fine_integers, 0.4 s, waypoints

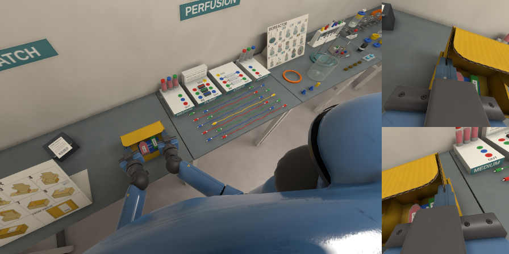R 525 -26 928, 93 2 -36, 0 -100 -5, 2. L 501 166 928, 91 21 -36, 24 -97 6, 2. Base. Camera 94 -23 1668, 49 -17 -86, -33 -94 0
52495,-2641,92752,-25552,509,-17554,217,50081,16605,92817,-24951,-3571,-17202,210,0,0,0

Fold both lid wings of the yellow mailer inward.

50999,-3145,89719,-22833,100,-20529,18,48489,16690,89797,-22584,-2813,-20365,0,-3,5,2
